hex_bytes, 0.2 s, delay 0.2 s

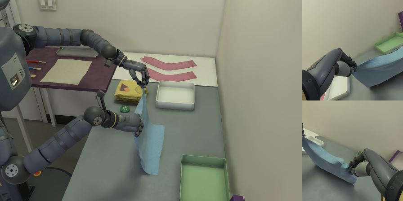R -58 810 891, 19 88 43, 97 -22 4, 0, tips 14 37 126, 22 51 126, 4 52 128, -13 47 122, -28 49 109. L -29 778 1146, 34 92 -21, -92 37 11, 0, tips 15 -39 125, 22 -50 126, 4 -49 126, -13 -47 122, -28 -49 110. Base. Camera 1042, 1 60 80, 100 -1 0

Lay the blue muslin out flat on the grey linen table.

7E56F58AE84F7E17CFFFF8008008008008008008008008008008008008008008007F992D86983D815800FFE800800800800800800800800800800800800800800800800800800
